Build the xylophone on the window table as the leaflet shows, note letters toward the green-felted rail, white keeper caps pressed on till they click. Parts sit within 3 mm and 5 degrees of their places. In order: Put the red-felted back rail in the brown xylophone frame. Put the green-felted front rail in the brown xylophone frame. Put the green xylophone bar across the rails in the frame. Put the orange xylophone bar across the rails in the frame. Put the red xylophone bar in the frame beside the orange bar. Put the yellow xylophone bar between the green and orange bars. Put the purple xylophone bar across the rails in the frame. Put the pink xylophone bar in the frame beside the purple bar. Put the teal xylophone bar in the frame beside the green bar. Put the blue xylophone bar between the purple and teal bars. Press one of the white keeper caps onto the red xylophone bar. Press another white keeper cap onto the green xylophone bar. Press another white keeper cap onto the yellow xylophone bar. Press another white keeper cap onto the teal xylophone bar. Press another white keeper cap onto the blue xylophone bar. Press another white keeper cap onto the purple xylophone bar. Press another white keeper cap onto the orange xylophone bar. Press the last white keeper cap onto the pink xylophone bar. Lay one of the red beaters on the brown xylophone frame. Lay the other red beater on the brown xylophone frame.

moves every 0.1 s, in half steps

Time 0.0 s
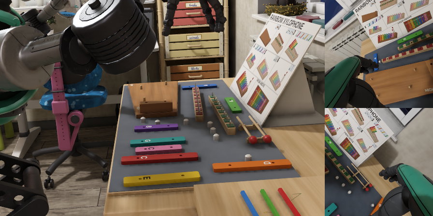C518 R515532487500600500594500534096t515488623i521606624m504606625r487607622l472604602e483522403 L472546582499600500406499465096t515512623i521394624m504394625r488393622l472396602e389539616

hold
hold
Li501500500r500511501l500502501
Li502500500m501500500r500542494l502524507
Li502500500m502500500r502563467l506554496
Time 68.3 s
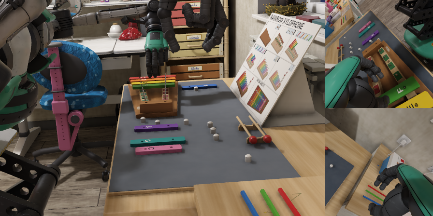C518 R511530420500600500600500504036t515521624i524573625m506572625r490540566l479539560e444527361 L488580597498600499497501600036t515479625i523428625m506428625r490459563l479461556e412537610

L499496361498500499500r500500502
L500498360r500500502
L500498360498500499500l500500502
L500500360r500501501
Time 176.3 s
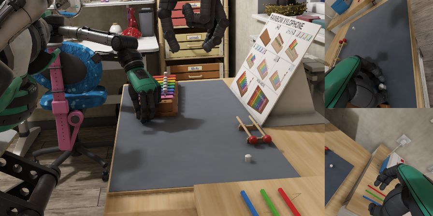C518 R511530420500600500600500504036t515521624i524573625m506572625r490540566l479539560e444527361 L482598538500600500446499584017t515470624i524438625m507437625r490460566l479461560e405540610

Lt500496500
Li500502499m500501499
Lt501493498i499503499m500503499r500500498l500500498
Lt501488496i499505498m499505498r500500497
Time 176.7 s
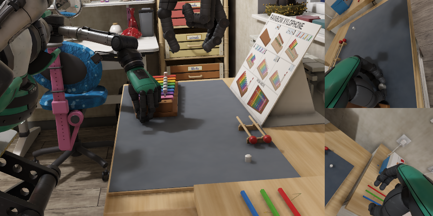C518 R511530420500600500600500504036t515521624i524573625m506572625r490540566l479539560e444527361 L482598538500600500446499584009t515465624i523442625m507440624r490460566l479461559e405540610

Lt501488496i499506498l501500497
Lt501490497i499506498m500505498r500500497
Lm500505498r500500497l501500497
Lt500491497
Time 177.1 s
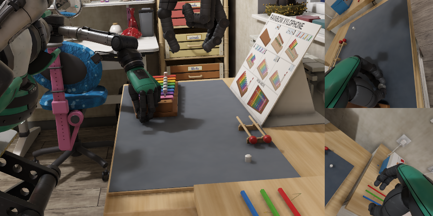C518 R511530420500600500600500504036t515521624i524573625m506572625r490540566l479539560e444527361 L482598538500600500446499584006t515463623i523443625m506441625r491460562l480461556e405540610

Lr499500497l500500498
L500496500l500500498
L500476500t501491497r500499497l500500498
L501448506499498502500
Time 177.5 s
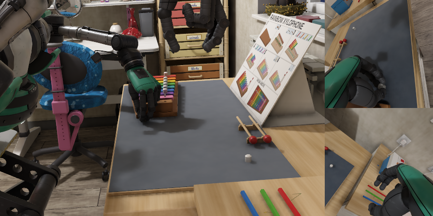C518 R511530420500600500600500504036t515521624i524573625m506572625r490540566l479539560e444527361 L482597538499600500446499584006t515463623i523443625m506441625r490460559l479461553e405540610

L506422528500486500500r500499498l500499498e473508497
L511412557500470500500e458514495
L518434590500452500500e443520492
L522462614499440502500r499499499l500499499e440520486
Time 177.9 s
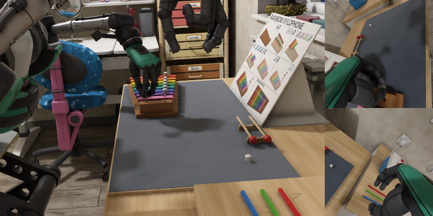C518 R511530419500600501600500504036t515521624i524573625m506572625r490540566l479539560e444528361 L483583546500600500435500576006t515463623i523443625m506441625r490459557l479460551e397542609

L525488628499434502500e447522487
L526496630500432500500
L526502630502432501500r500498499l500499500
L526502630502430501500
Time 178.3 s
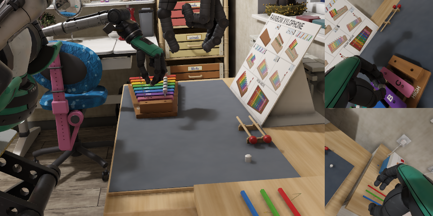C518 R511530420500600500600500504036t515521624i524573625m506572625r490540566l479539560e444527361 L489580574499600499406500534006t515463623i523443625m506441625r490458556l478458551e387545607

L527502632503430499500
L526500633503430499500e501498503
L525500632502432501500e513496506
L526500630502432501500e522494510
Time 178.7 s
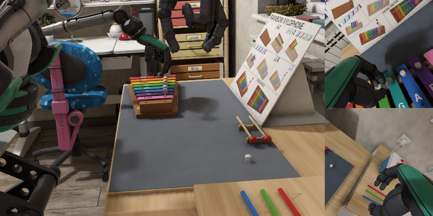C518 R511530419500600501600500504036t515521624i524573625m506572625r490540566l479539560e444527361 L493580598499600498400499492006t515463623i523443625m506441625r490457556l478458551e387545607

L526502626503434499500e530488509
L524508615503438499500e533488512
L515518576503458499500e523492508
L508528536503480499500e511496505
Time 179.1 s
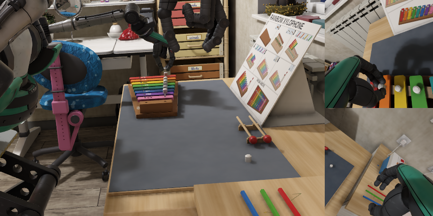C518 R511530420500600500600500504036t515521624i524573625m506572625r490540566l479539560e444527361 L498581621499600498413498450006t515463623i523443625m506441625r490457556l478458551e393543608

L502522511e504500500
Le502500501
hold
L500500500
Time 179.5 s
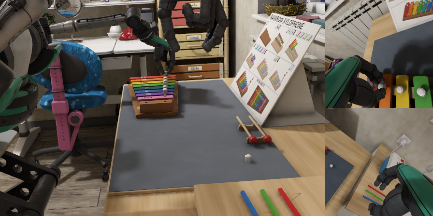C518 R511530420500600501600500504036t515521624i524573625m506572625r490540566l479539560e444527361 L498585624499600499415499447006t515463623i523443625m506441625r490457556l478458551e393542608

hold
L500500500503498499500
L499500497t501492497m500506497
L499504497
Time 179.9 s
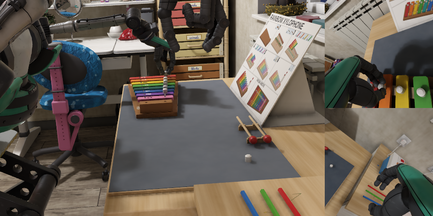C518 R511530420500600500600500504036t515521624i524573625m506572625r490540566l479539560e444527361 L498585624499600500416500446006t515464623i523443625m506442624r490457556l478458551e393542608

L500508500
L500510500
L500508500
hold
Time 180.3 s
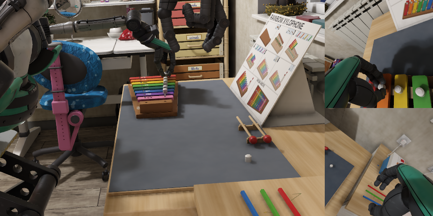C518 R511530420500600500600500504036t515521624i524573625m506572625r490540566l479539560e444527361 L498587624500600500416500446006t515464623i523444624m506442624r490457556l478458551e393542608

hold
hold
L500504500t502483494i499507497m499507497r500500501
L500510500t503478491i498510496m499509496
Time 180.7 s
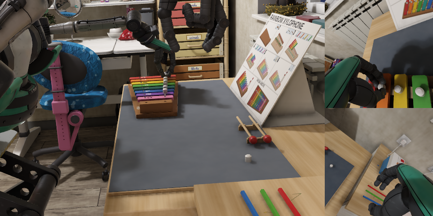C518 R511530420500600500600500504036t515521624i524573625m506572625r490540566l479539560e444527361 L498587624499600500416500446005t515463623i523444624m506442624r490457556l478458551e393542608

L498514499t503478491
L498514499m500510496
L500516500r500500499
hold
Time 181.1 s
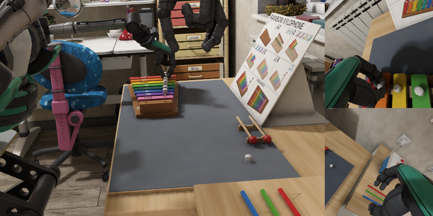C518 R510530419500600501600500504036t515521624i524573625m506572625r490540566l479539560e444527361 L498588624500600500416500446004t515462623i523444624m506442624r490457556l478458551e393542608

L500514500
L499516502
hold
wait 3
L500504500t501489496i499505498m500505498
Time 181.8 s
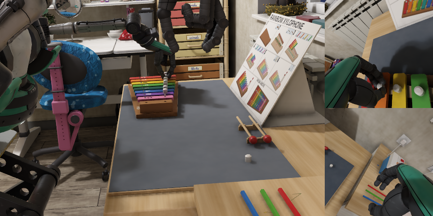C518 R510530419500600501600500504036t515521624i524573625m506572625r490540566l479539560e444527361 L498589624500600500416500446004t515462623i523444624m506442624r490457556l478458551e393542608

Lt500499500i500501500m500501500
L500502500t500501500i500499500m500499500
L498498499t500501500i500498500m500498500
L497496501t500501500i500498500m500497500
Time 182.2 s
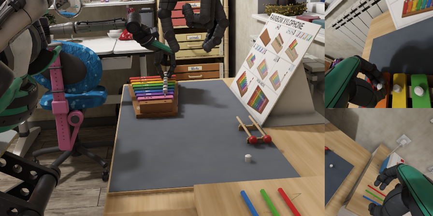C518 R511530419500600501600500504036t515521624i524573625m506572625r490540566l479539560e444527361 L498588624500600500416500446008t515464623i523442624m506440624r490457556l478458551e393542608

Lt500502500i500497500m500497500
L500498500t500503500i500497500m500497500
Lm500499500
L500496500t500503500i500497500m500499500r500502502l500501502
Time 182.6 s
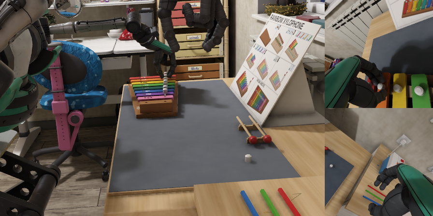C518 R511530420500600501600500504036t515521624i524573625m506572625r490540566l479539560e444527361 L498588624500600500416500446014t515467623i523439624m506437624r490457556l478458551e393542608

L500474500t500504501i500496501m500497501r500501504
L503452492500504500500t500504501i500496501r500503505l501502506
L515454448500520500500t500503501r500501506l501501503
L526472400500538500500t500502500m501499500l501502503
